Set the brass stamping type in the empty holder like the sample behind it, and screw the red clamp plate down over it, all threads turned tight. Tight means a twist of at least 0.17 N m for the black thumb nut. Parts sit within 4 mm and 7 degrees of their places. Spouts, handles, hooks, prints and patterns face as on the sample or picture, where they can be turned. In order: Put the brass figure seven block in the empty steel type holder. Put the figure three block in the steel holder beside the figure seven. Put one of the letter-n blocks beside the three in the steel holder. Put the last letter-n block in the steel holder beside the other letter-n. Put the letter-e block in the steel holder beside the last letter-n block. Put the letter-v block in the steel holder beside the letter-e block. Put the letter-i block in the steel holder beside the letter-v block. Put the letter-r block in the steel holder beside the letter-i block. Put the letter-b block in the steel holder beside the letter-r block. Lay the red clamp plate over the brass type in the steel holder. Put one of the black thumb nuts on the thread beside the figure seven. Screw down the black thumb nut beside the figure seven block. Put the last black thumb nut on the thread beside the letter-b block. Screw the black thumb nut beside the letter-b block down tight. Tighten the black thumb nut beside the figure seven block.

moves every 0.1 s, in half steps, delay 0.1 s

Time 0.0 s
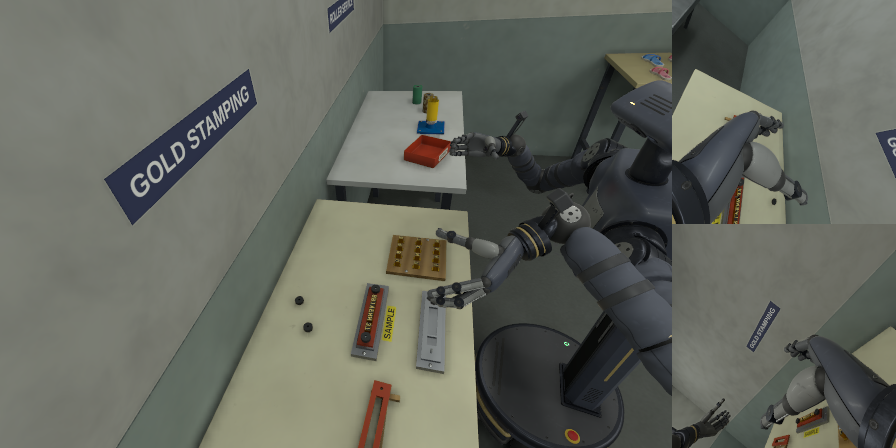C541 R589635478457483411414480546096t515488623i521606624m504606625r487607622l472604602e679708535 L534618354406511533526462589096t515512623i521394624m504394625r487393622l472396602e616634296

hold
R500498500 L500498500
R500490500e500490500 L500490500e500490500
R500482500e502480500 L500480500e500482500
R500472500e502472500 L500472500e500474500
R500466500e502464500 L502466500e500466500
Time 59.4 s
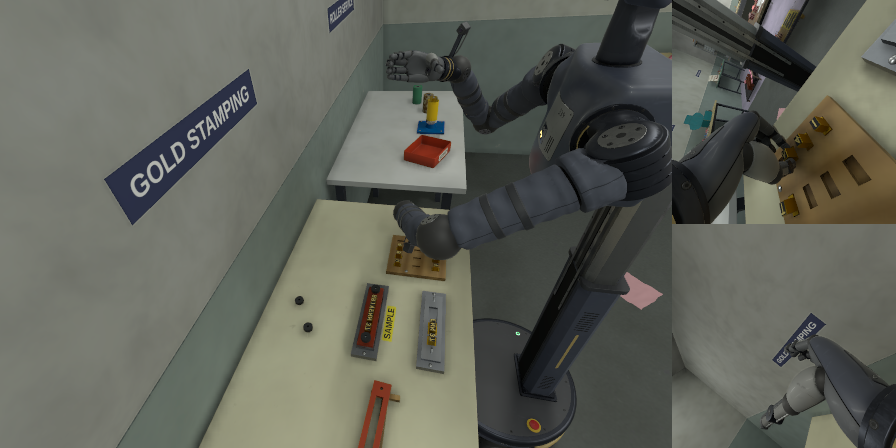C541 R541569470473483405407480530096t515488623i521606624m504606625r487607622l472604602e619643542 L564713456508594533403500524005t515469624i516441626m506456574r490460566l478461559e541629381

Lt501490497i502511496m500500497r500500497l501500497
Lt501489497i502512496
L500492500t501488497i502513496m500500497r500500497l501500497
L500480500t501489497m500500497r500500497
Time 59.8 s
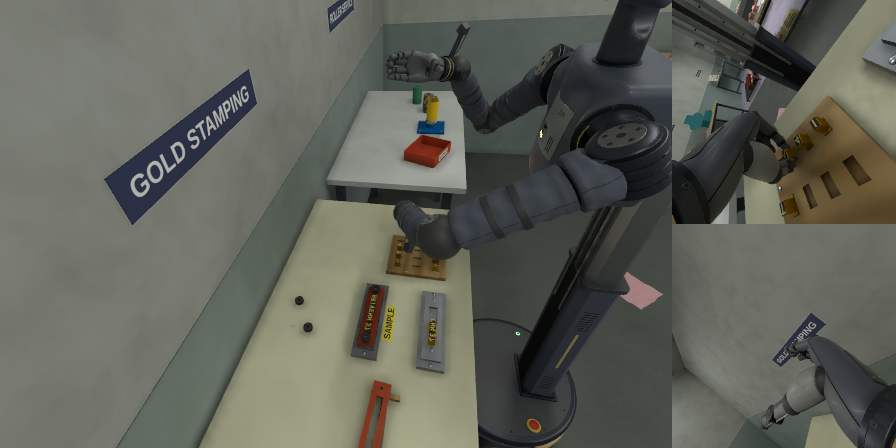C541 R541570470473483405407480530096t515488623i521606624m504606625r487607622l472604602e619643542 L564713456508594533403500524004t515468624i516442626m506456572r490460564l479461558e541629381

L498466490500490500500m500500497r500500497l501499498
L494452472500476500500m500500497r500500497l500500498
L491452456500458500500e485466410
L491464446500442500500m500500497r500499497l500500498e495468394
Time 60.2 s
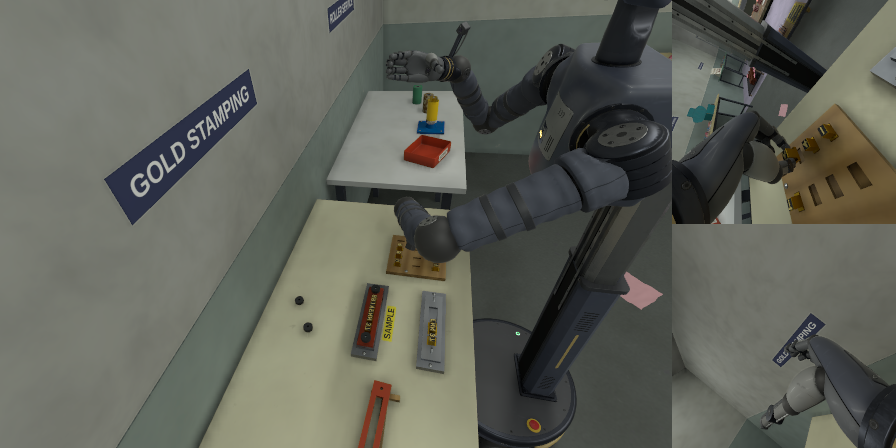C541 R541570471473483405407480530096t515488623i521606624m504606625r487607622l472604602e619643542 L563707453505594534401500516004t515468624i516442626m506456568r490460560l479460554e539625374

L491480444500434498500e506476390
L491490446500432498500i502512496m500500497r500499498l500499498e515480398
L489496450500432500500e519478410
L489498456500430502500m500499498r500499499l500499499
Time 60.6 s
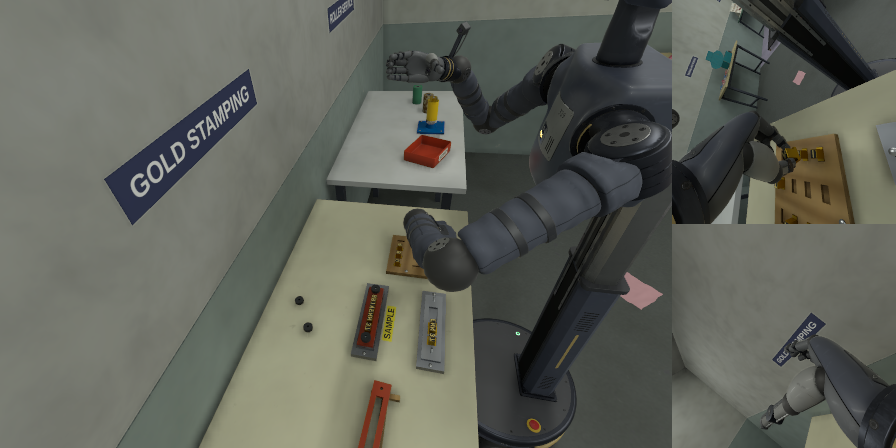C541 R541570470473483405407480530096t515488623i521606624m504606625r487607622l472604602e619643542 L561701443492594533403500475004t515468624i516442626m506456566r490459558l479460552e540619352

L493500460500432500500e533496426
L497498462502434498500e557526419
L495498462500434498500m500500499r500499499l500499499e577546419
L491500460500432500500e589552427
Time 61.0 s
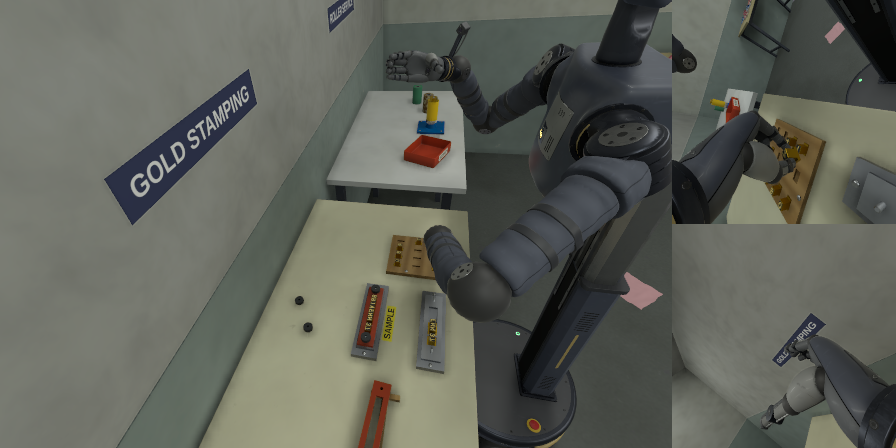C541 R541570470473483405407480530096t515488623i521606624m504606625r487607622l472604602e619643542 L559701432475594523432500426004t515468624i517442626m506455564r490459557l478459551e548619334

L489502460500430502500
L489500462500430502500
L487500464500430502500
L485500462498430502500
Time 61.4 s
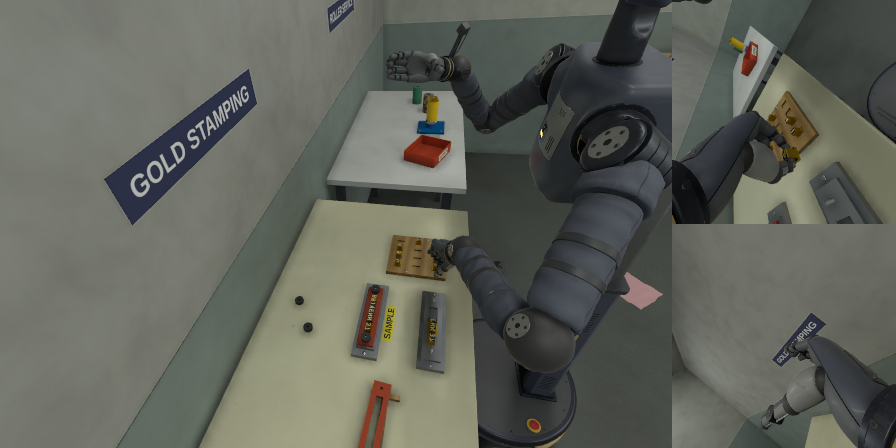C541 R541569470473483405407480530096t515488623i521606624m504606625r487607622l472604602e619643542 L557701423467594508477500403004t515468624i517442626m506455563r490458556l478458550e568630321

L487502462498430500500
L487502462500430502500
L487500460500430502500
L487500460498430500500e546534509
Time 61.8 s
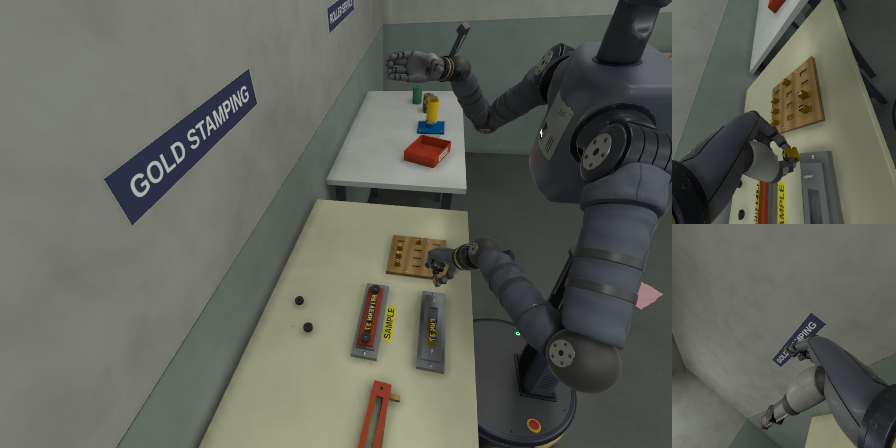C541 R541570470473483405407480530096t515488623i521606624m504606625r487607622l472604602e619643542 L554701415467594492523500403004t515468624i517442626m506455563r490458556l478458550e584638317

L485502458498430500500e538534515
L483502456498430502500e538534519
L483502450498430500500
L483506444498430500500
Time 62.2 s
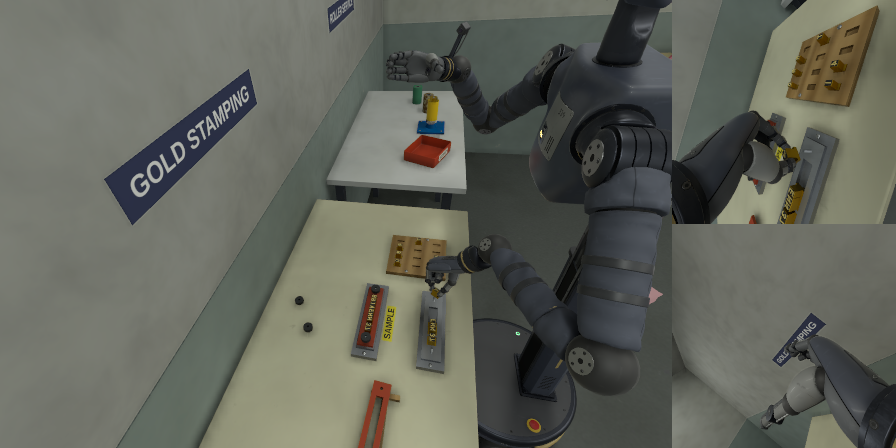C541 R541569470473483405407480530096t515488623i521606624m504606625r487607622l472604602e619643542 L551701403477594475573500432004t515468624i517442626m506455563r490458556l478458550e594644319

L485510448498438500500
L489516460498454500500t502488497r499499500
L494518476498472500500
L496510490500488500500
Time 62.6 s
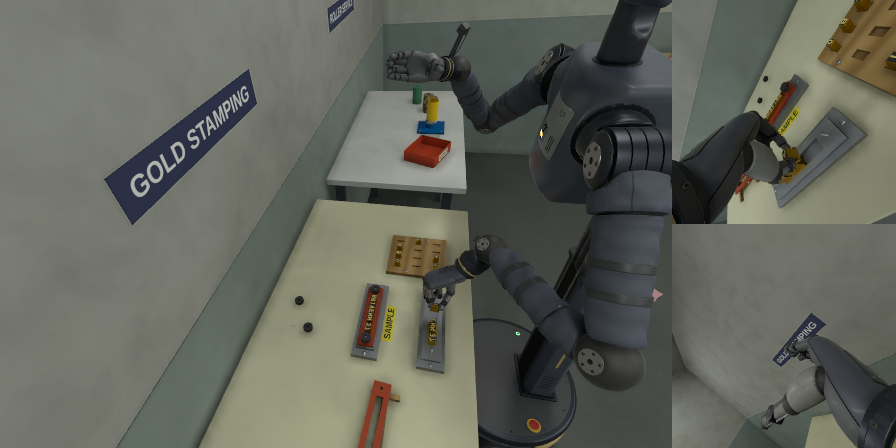C541 R541569470473483405407480530096t515488623i521606624m504606625r487607622l472604602e619643542 L548702393489594468594500467004t515468624i517442626m506455563r490458556l478458550e600649323

hold
hold
hold
L500510500500498500500
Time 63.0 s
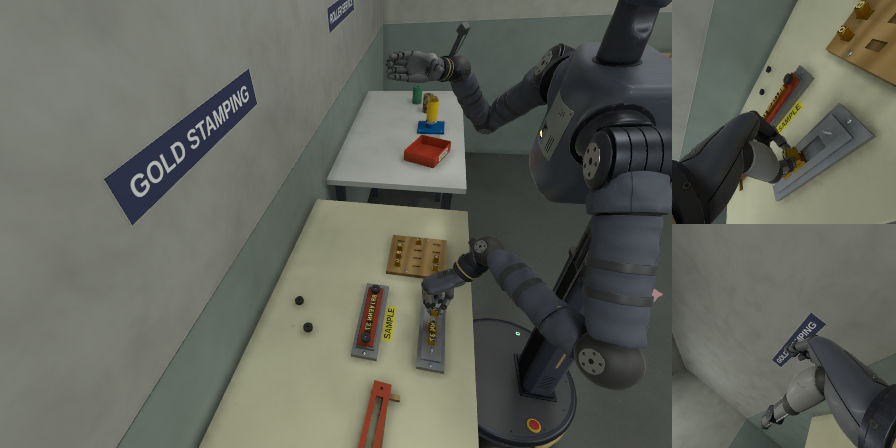C541 R541570470473483405407480530096t515488623i521606624m504606625r487607622l472604602e619643542 L548704391491594467597500476004t515468625i517442626m506455563r490457556l478458550e601649323

L498520498500496502500
L498524498502496502500
L498522498
L500518498
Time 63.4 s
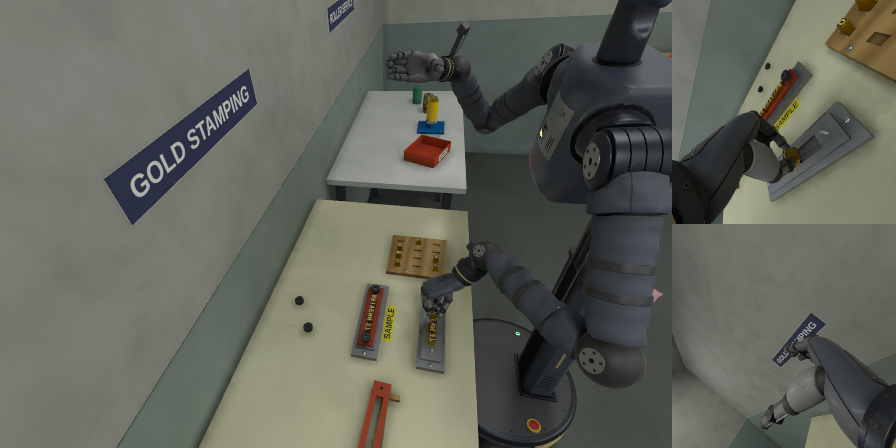C541 R541570470473483405407480530096t515488623i521606624m504606625r487607622l472604602e619643542 L547708390491594468598501478004t515468625i517442626m506455563r490457556l478458550e602650324

L500516498e494500500
L500514500
L498510498
L500506500
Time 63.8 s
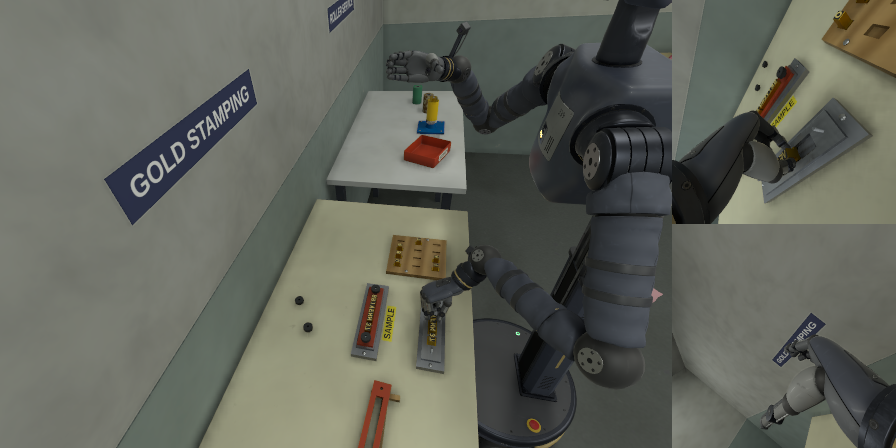C541 R541570470473483405407480530096t515488623i521606624m504606625r487607622l472604602e619643542 L547711390491594468597501478004t515468625i517442626m506455563r490457556l478458550e601650324

hold
hold
hold
Lt502491497i501509497
Lt500497499i500503499
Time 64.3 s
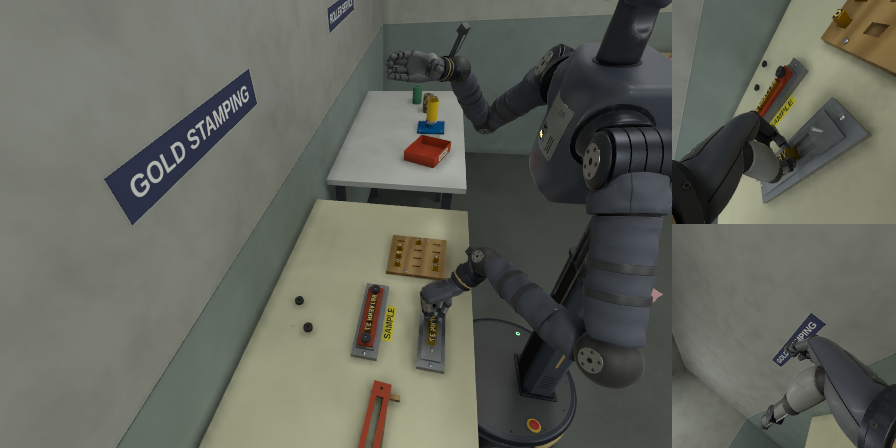C541 R541569470473483405407480530096t515488623i521606624m504606625r487607622l472604602e619643542 L547712390491594468597501478004t515468625i517442626m506455563r490457556l478458550e601650324

Lt500501500i500499500
Lt500502500i500498500
Lt500503500i500497500
Lt500504500i500496500
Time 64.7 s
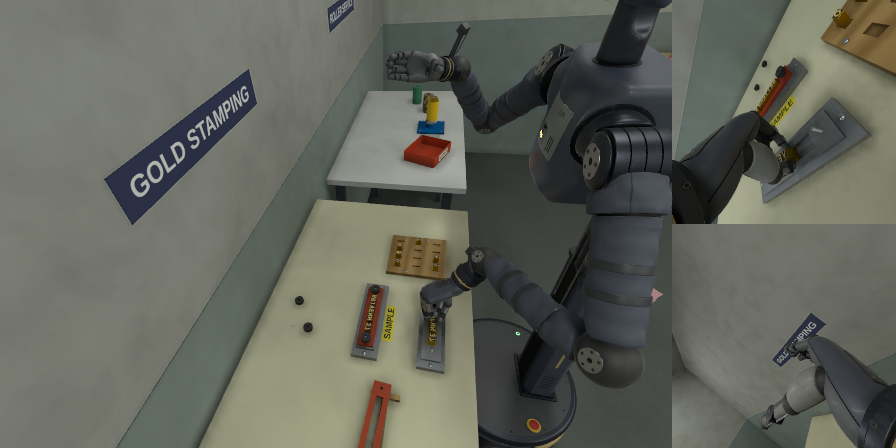C541 R541570470473483405407480530096t515488623i521606624m504606625r487607622l472604602e619643542 L547712390491594468597501478007t515470625i516440626m506455563r490457556l478458550e601650324

Lt500507500i499491500m500501505r500502503l500501503
Lt500504500i499493499m500501504r501503504
Lm500501508r500500505l501502506
Lt500499500r500500503l501501503
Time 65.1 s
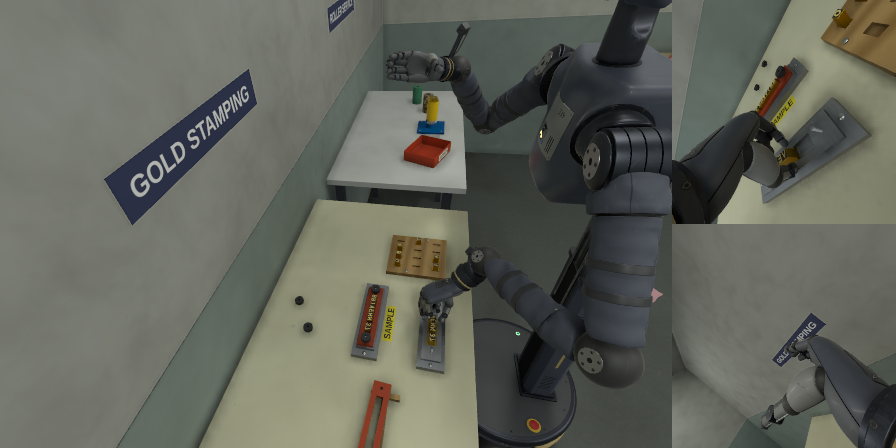C541 R541570470473483405407480530096t515488623i521606624m504606625r487607622l472604602e619643542 L547712390491594468597501478016t515476624i516432625m506456567r490459559l478459553e601650324

L500498500m500499504l501502503
L500488500m500500502r500500502l501501503
L500478502m500500502r500500502
L506470518r500500502
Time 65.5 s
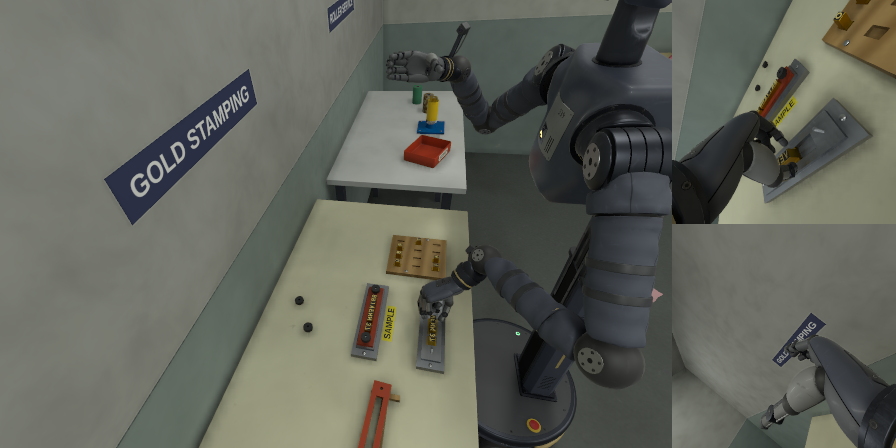C541 R541569470473483405407480530096t515488623i521606624m504606625r487607622l472604602e619643542 L547710390491594468597501478016t515475625i516431625m506457572r490459563l479462558e601650324

L511464540m500500502r500500502l500500501
L517472566
L523482586
L525492596498502498500r500501501e495546588
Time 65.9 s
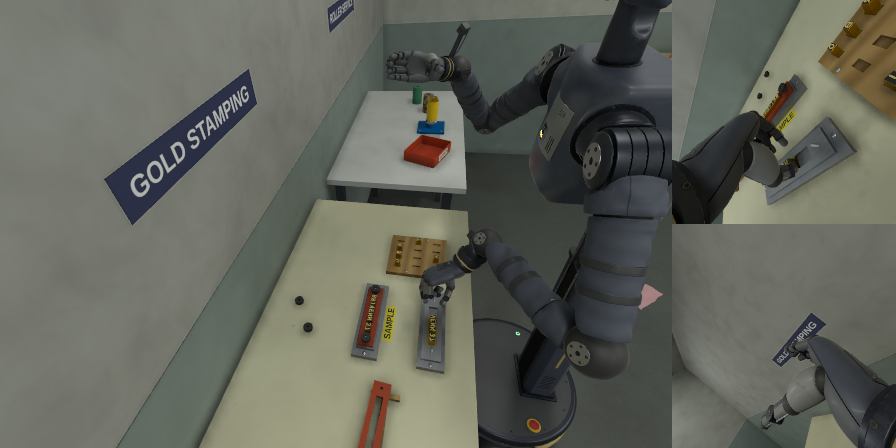C541 R541569470473483405407480530096t515488623i521606624m504606625r487607622l472604602e619643542 L550704401491594468597501478016t515475625i516431625m507457574r490459565l479462559e601655330

L525498596e493540590
L525500594e499534592
L525502594e503528592
L525508592500502500500e503522590
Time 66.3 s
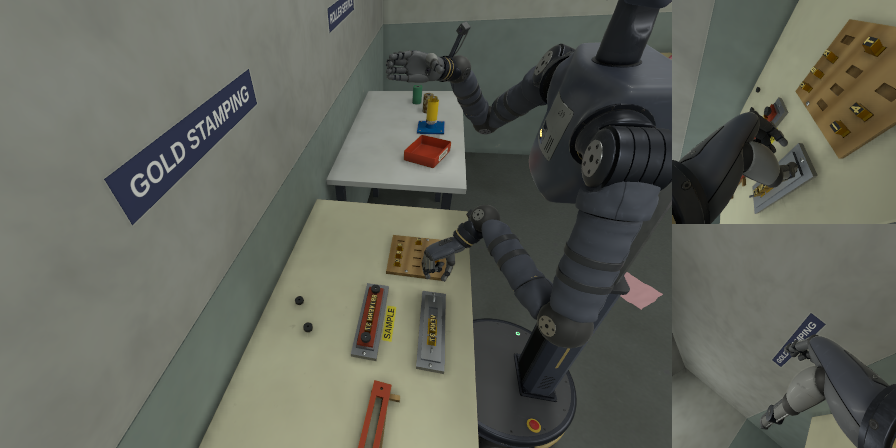C541 R541569470473483405407480530096t515488623i521606624m504606625r487607622l472604602e619643542 L556703422492594467597500477016t515475625i516431625m507457574r490460566l479462559e600664350

L523518586e505516582
L517532562
L510542534
L504538512
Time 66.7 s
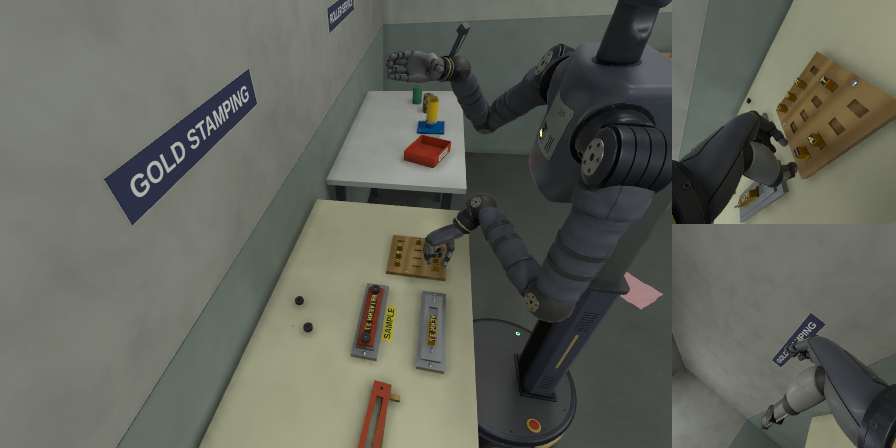C541 R541570471473483405407480530096t515488623i521606624m504606625r487607622l472604602e619643542 L560709438491594466597500476016t515475625i516431625m507457574r490460566l479462559e602668367

L502526500
L500512498
hold
hold
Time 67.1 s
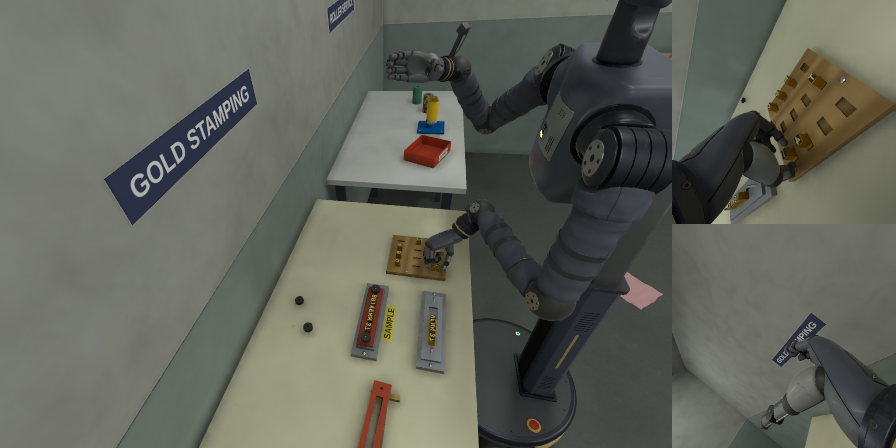C541 R541569470473483405407480530096t515488623i521606624m504606625r487607622l472604602e619643542 L560713438492594467597500476016t515475625i516431625m507457574r490460566l479462559e603668368

L500500500t500495500i500503500
hold
Lt500495500i500504500
Lt500495500i500504500
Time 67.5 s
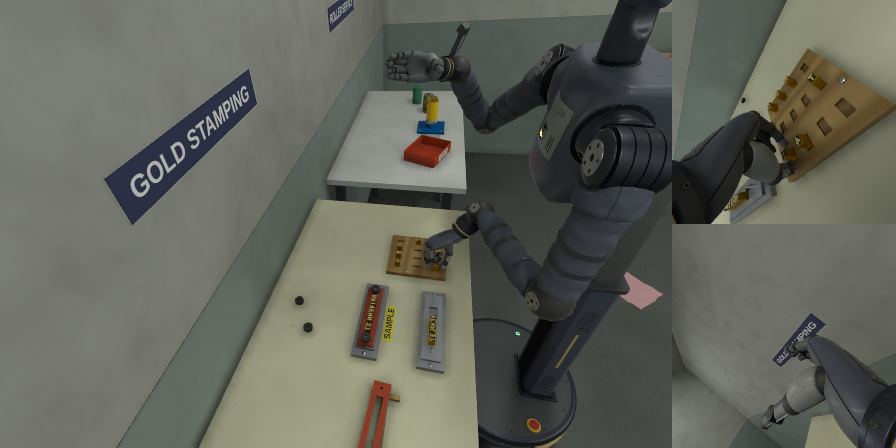C541 R541570470473483405407480530096t515488623i521606624m504606625r487607622l472604602e619643542 L560713438492594467597500476010t515470625i516433625m507457574r490460566l479462559e603668368

Lt500495500i500504500
Lt500495500i500504500
Lt500495500i500504500
Lt500500499i500502500
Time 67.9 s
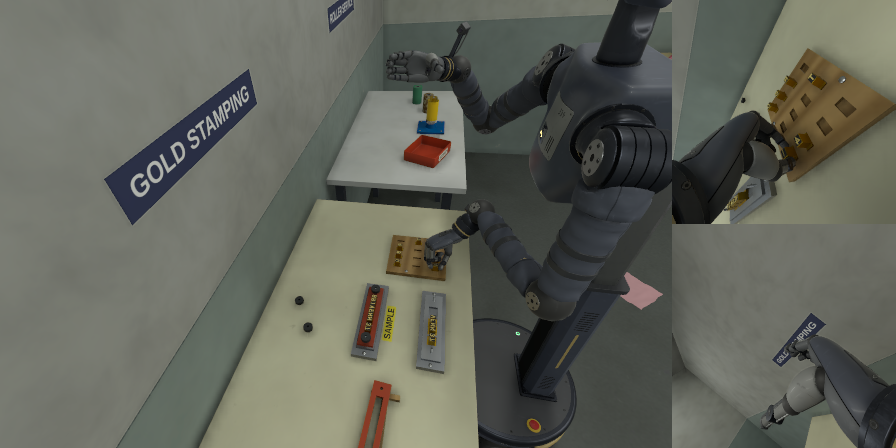C541 R541570470473483405407480530096t515488623i521606624m504606625r487607622l472604602e619643542 L560713438492594467597500476004t515466625i516438625m507457574r490460566l479462559e603668368

L500500500t500495498i500504499m500500499l500499500
Lt501491497i501508497m500500497r500500498l500499498
L500498500t501487496i502511496r500500497l501500497
L500490500m500500497r500500497l501499497
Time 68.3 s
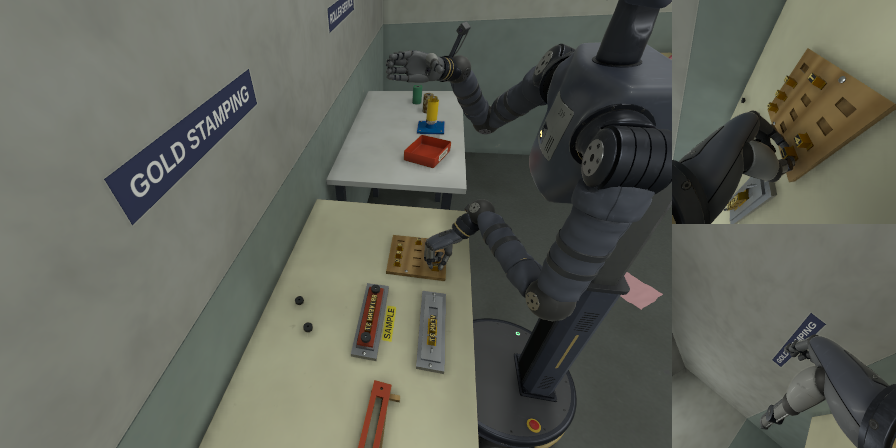C541 R541570470473483405407480530096t515488623i521606624m504606625r487607622l472604602e619643542 L560713438492594467597500476002t515465624i515439625m507457573r490460565l479461558e603668368

L500478498m500500497r500500497l501499497
L498462488m500500497r500500497
L494450474m500500497r500500497l500500498
L485456446e485492452
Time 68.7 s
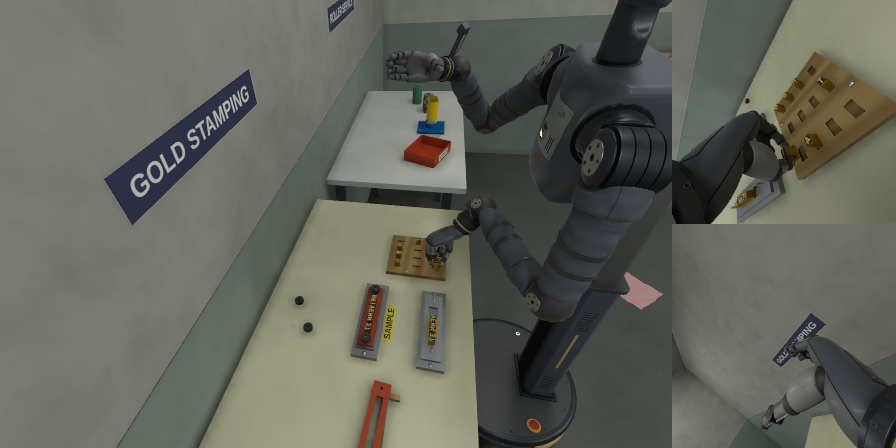C541 R541570470473483405407480530096t515488623i521606624m504606625r487607622l472604602e619643542 L560707437491594467597500476002t515465624i516439625m507456569r490460561l479460555e602668367

L479468420t501489497m500500497r500499497l500500498
L477482408
L477492404m500500497r500499498l500499498
L475496404e495466408
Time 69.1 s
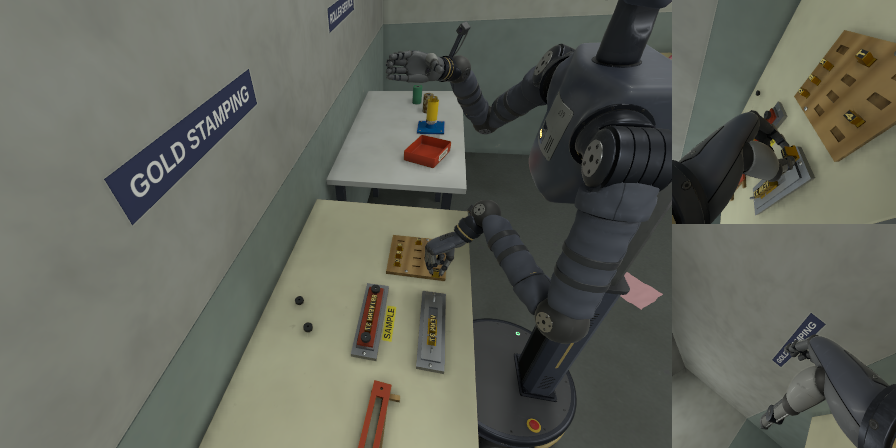C541 R541570470473483405407480530096t515488623i521606624m504606625r487607622l472604602e619643542 L555701420492594467597500476002t515465624i516439625m507456566r490459558l479460552e601665353

L477500408m500499498r500499499e493458410
L477504414
L479506422
L485510446m500499499r499499499l500499499
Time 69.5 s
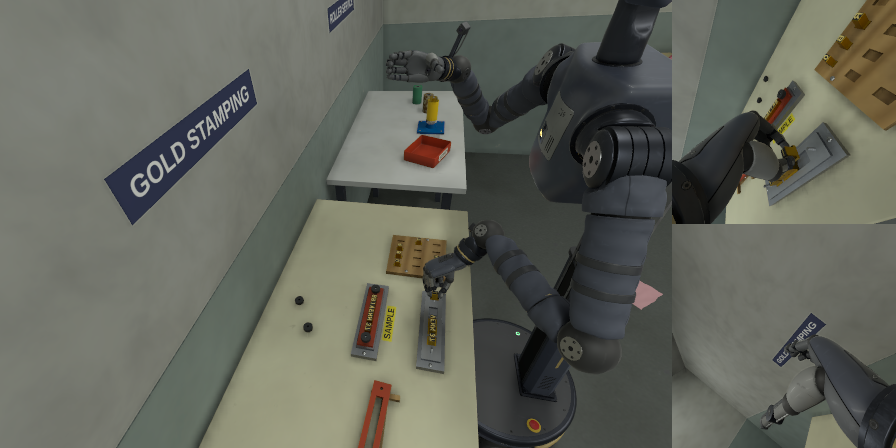C541 R541570470473483405407480530096t515488623i521606624m504606625r487607622l472604602e619643542 L550702400492594467597500476002t515465624i516439625m507455563r490458557l478459551e600656333

L494516470
L498512488
hold
hold
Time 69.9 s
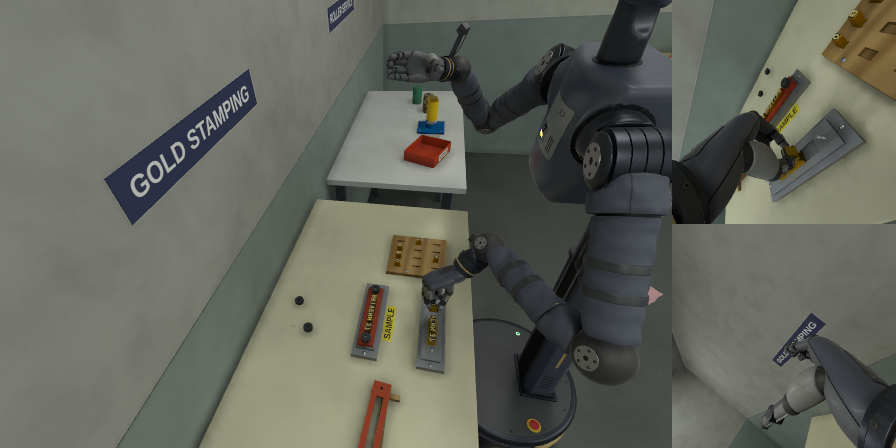C541 R541570470473483405407480530096t515488623i521606624m504606625r487607622l472604602e619643542 L549704394492594467597500476003t515465624i516439625m507455563r490457556l478458551e601652326

hold
L502508498500498502500
L504518498
L504524500500498502500
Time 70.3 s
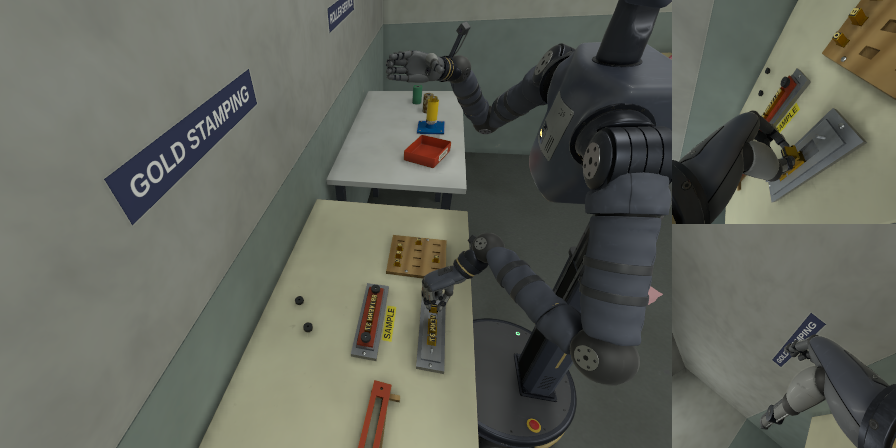C541 R541570470473483405407480530096t515488623i521606624m504606625r487607622l472604602e619643542 L549705394491594467597501477003t515465624i516439625m507455563r490457556l478458551e601652326

L500524500
L500520498
L500514498
L500512498
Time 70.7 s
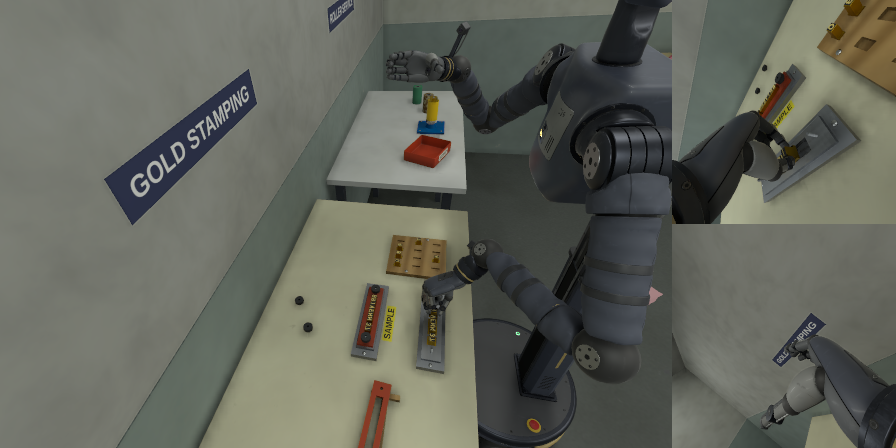C541 R541570470473483405407480530096t515488623i521606624m504606625r487607622l472604602e619643542 L549710393491594467597502478003t515465624i516439625m507455563r490457556l478458551e603653327

L500512498
hold
L500502500
hold
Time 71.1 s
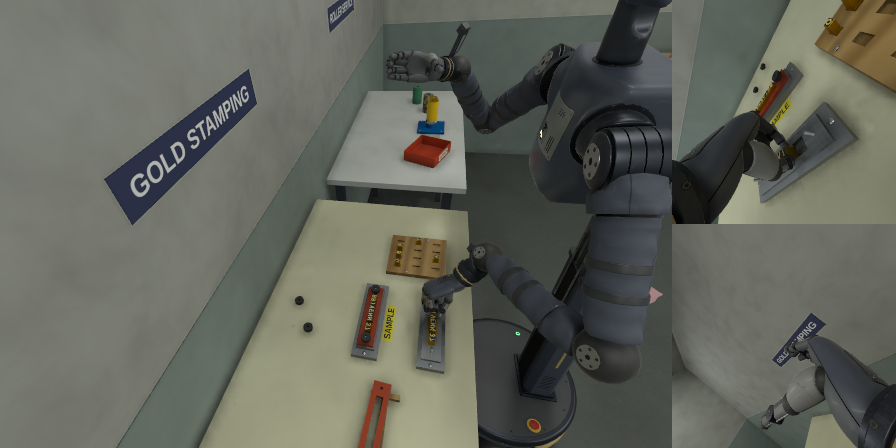C541 R541569470473483405407480530096t515488623i521606624m504606625r487607622l472604602e619643542 L549712393491594467597502478003t515465624i516439625m507455563r490457556l478458551e603653327

hold
Lt501492498i501508498
Lt500497499i500503499
L500498500t500501500i500499500
Lt500502500i500498500
Lt500503500i500497500
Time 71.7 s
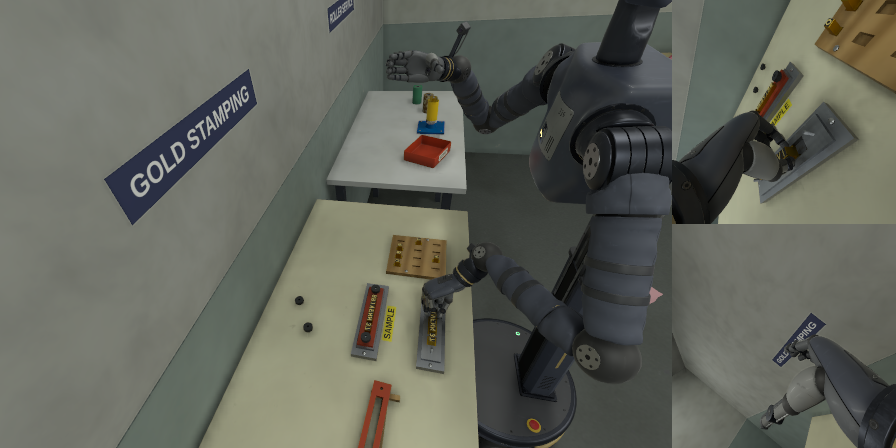C541 R541570470473483405407480530096t515488623i521606624m504606625r487607622l472604602e619643542 L549712393491594467597502478005t515466625i516437625m507455563r490457556l478458551e603653327

Lt500504500i500496500
Lt500508500i500495500m500501505r500500503l500502504
Li499497500m500502507r500501504l500501503
Lt500504500m500502507r500502507l501502506
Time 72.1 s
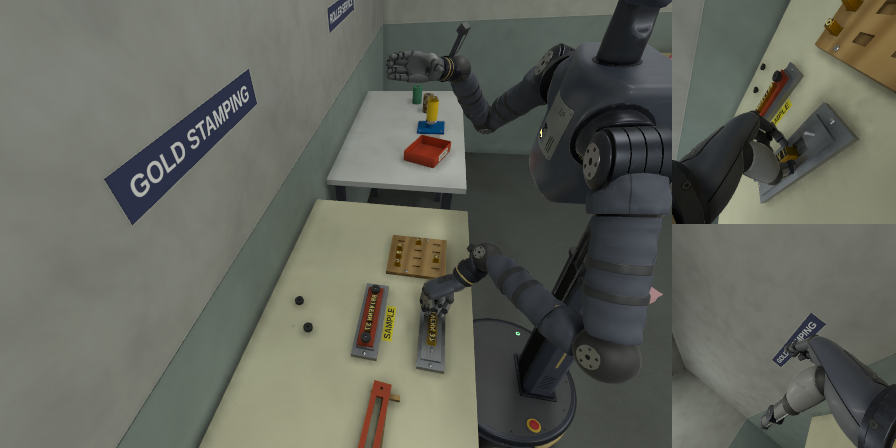C541 R541569470473483405407480530096t515488623i521606624m504606625r487607622l472604602e619643542 L549712393491594467597502478013t515472625i516432625m507455566r490458558l478459553e603653327

Lm499500506r500501504l501500503
L500498500m499500502r500499503l500500503
L500486500m500500502r500500502l500500502
L500474506m500500502r500500502
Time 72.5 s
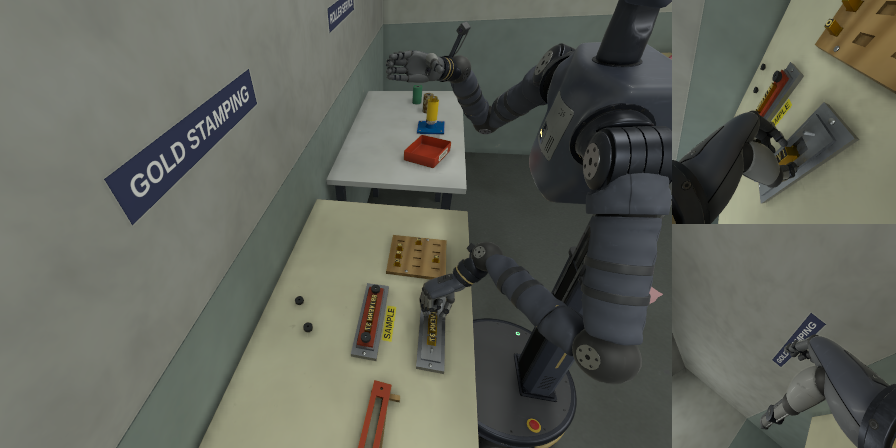C541 R541570470473483405407480530096t515488623i521606624m504606625r487607622l472604602e619643542 L549712393491594467597502478015t515475625i515432625m506457572r490459563l478460557e603653327

L494466530e484512520
L489464558r500501501l501500501e475528548
L483474584
L481488600m500500501r500501501
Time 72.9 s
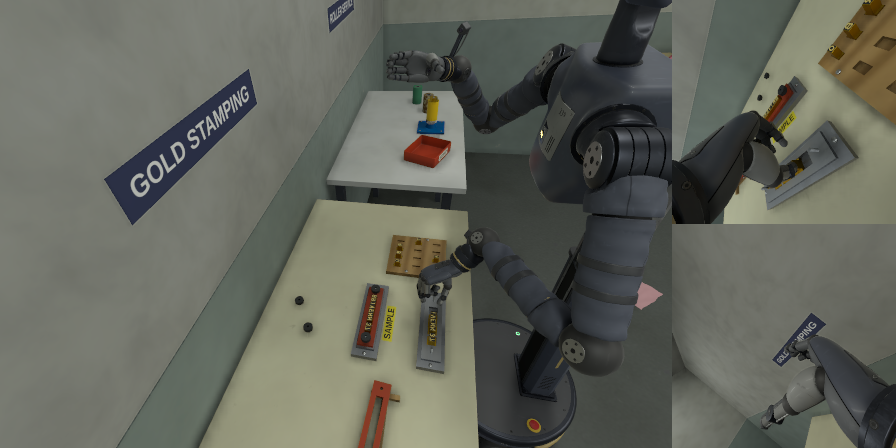C541 R541569470473483405407480530096t515488623i521606624m504606625r487607622l472604602e619643542 L547704402491594467597502478015t515475625i515432625m506457573r490459565l479460559e600655332

L480496608500502498500l500501501
L480498608
L479498606e469520606
L481500606e469510604
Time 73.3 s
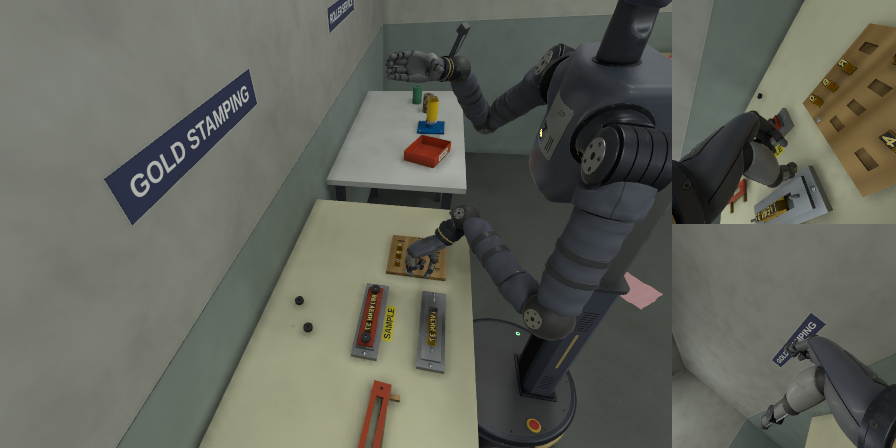C541 R541569470473483405407480530096t515488623i521606624m504606625r487607622l472604602e619643542 L543703425491594467597501477015t515475625i515432625m506457574r490460566l478461560e595664355

L479500606e473502604
L479500606500502498500e477496604
L479504606e475488602
L481514602e459476591
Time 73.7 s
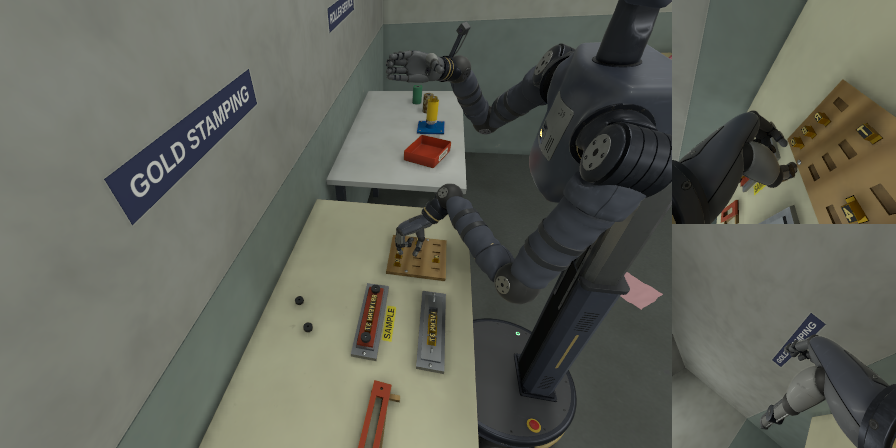C541 R541570470473483405407480530096t515488623i521606624m504606625r487607622l472604602e619643542 L538704449492594466597500476015t515475625i515432625m506457574r490460566l478461560e588665378

L487530578e451470565
L491544548e459474539
L494542520e474484518
L498528504e486494504
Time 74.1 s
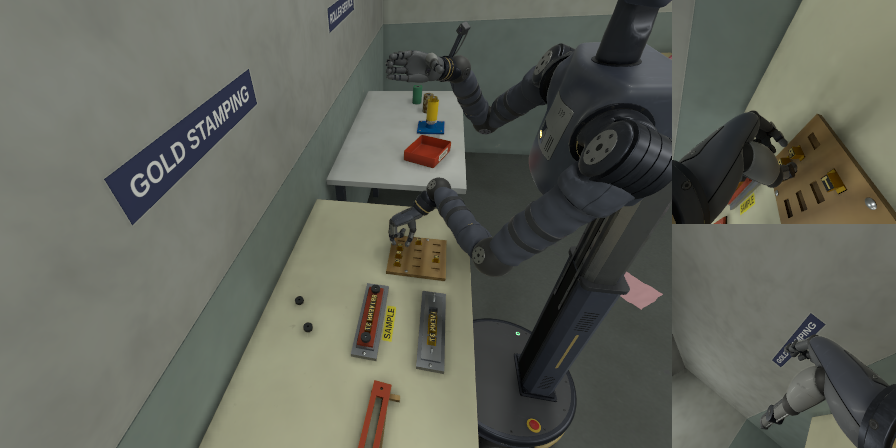C541 R541570471473483405407480530096t515488623i521606624m504606625r487607622l472604602e619643542 L535711464492594466597500476015t515475625i515432625m506457574r490460566l478461560e579659394

L502514498
hold
hold
hold
Lt500494500i500505500
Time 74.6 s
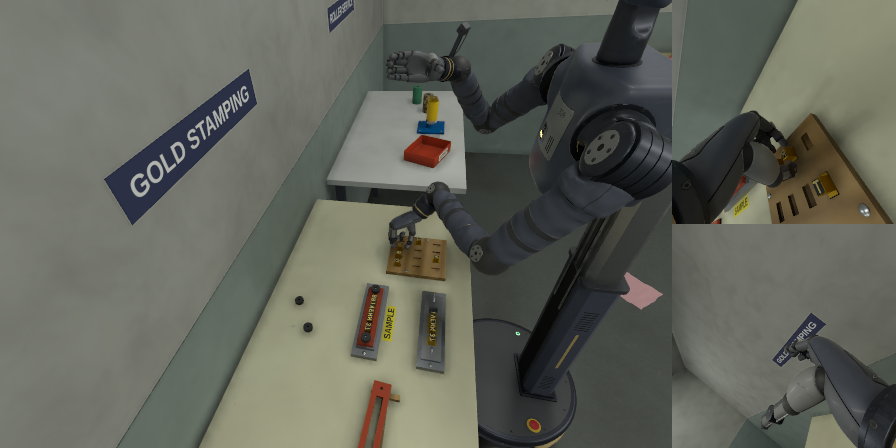C541 R541569470473483405407480530096t515488623i521606624m504606625r487607622l472604602e619643542 L535713464492594467597500476015t515475625i515432625m506457574r490460566l478461560e578659394

hold
Lt500495500i500505500
L500500500t500495500i500505500
Lt500495500i501505500
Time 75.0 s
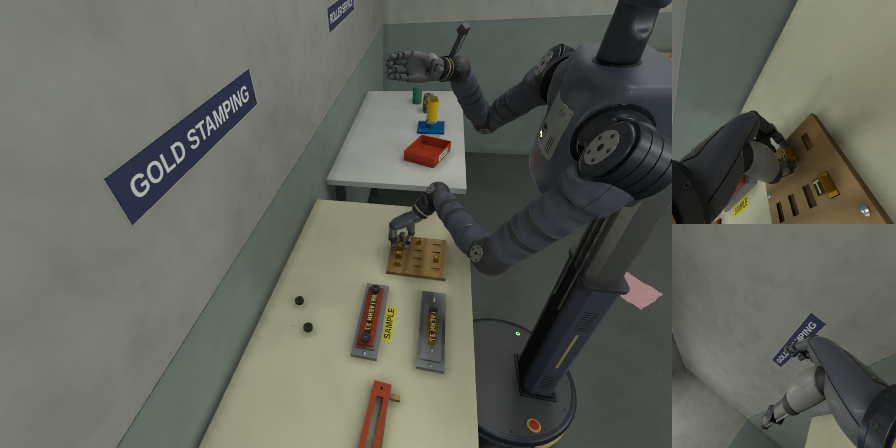C541 R541569470473483405407480530096t515488623i521606624m504606625r487607622l472604602e619643542 L535713464492594467597500476008t515469625i515436625m506457574r490460566l478461560e578659394

Lt500495500i501505500
Lt500498499i500502499
Lt501494498i501506498m500500499r500499499l501500499
Lt501489496i501510496m500500497r500500497l501500497
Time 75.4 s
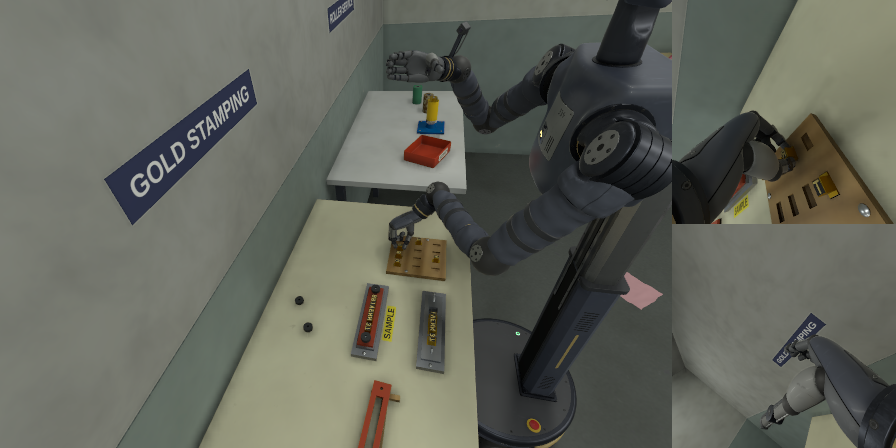C541 R541569470473483405407480530096t515488623i521606624m504606625r487607622l472604602e619643542 L535713464492594467597500476004t515467625i516439626m506457574r490460566l478461560e578659394

Lt501488496i502511496
L500494500m500500497r500500497l501500497
L500484500i502511497m500500497r500500497l501499497e488494498
L500468492m500500497e474490488
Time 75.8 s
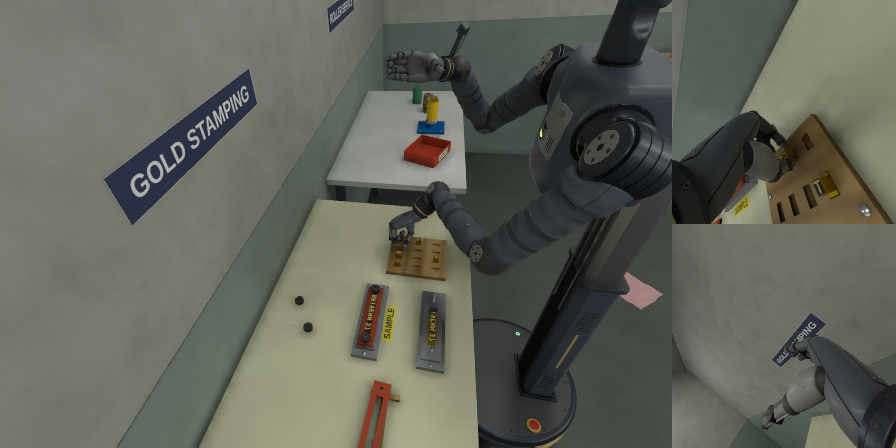C541 R541570470473483405407480530096t515488623i521606624m504606625r487607622l472604602e619643542 L535713464492594467597500476002t515466624i516440625m506457571r490460563l479461557e578659394

L504454480m500500497r500500497l500500498e474492474
L509452458m500500497l500500498e483500454
L515460430m500500497r500499497l500500498e493508430
L519476412e501510414
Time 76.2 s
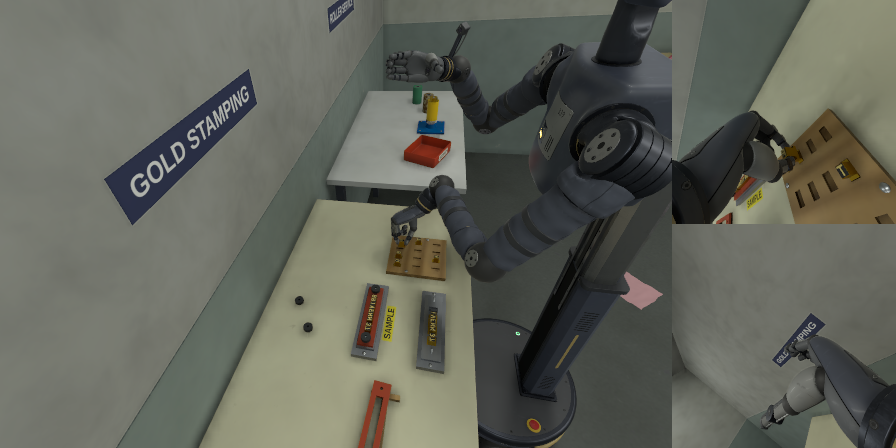C541 R541570471473483405407480530096t515488623i521606624m504606625r487607622l472604602e619643542 L536703457492594467597500476002t515465624i516440626m506456567r490460559l479460553e573657388

L521488404m500500497r500499498l500499499e511510408
L521496404e523510408
L521500404
L521500406m500499499r500499499l500499499
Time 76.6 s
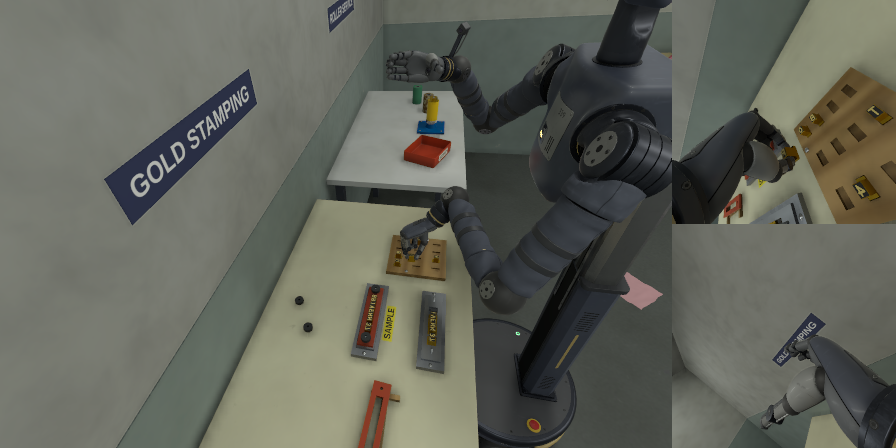C541 R541570470473483405407480530096t515488623i521606624m504606625r487607622l472604602e619643542 L541701436492594467597500476002t515465624i516440626m507456564r490459557l479459552e575660368

L519500404
L519500404
L521500404r499498499e517468406
L521502408e515462410
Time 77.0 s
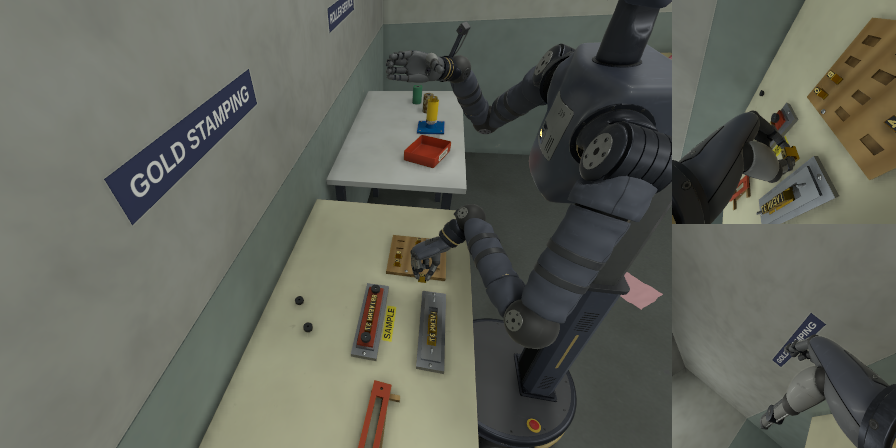C541 R541569470473483405407480530096t515488623i521606624m504606625r487607622l472604602e619643542 L546701415492594467597500476003t515465624i516440626m507455563r490458556l478459551e581657347

L519506416
L513510434
L509514458
L506514480
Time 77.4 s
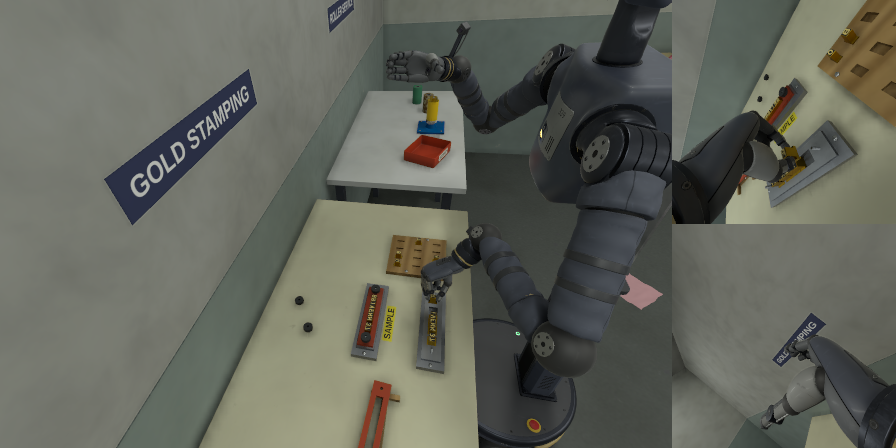C541 R541569470473483405407480530096t515488623i521606624m504606625r487607622l472604602e619643542 L549702400492594467597500476003t515465624i516440626m507455563r490457556l478459551e585649329

hold
L500502500
hold
hold
L500508498500498504500
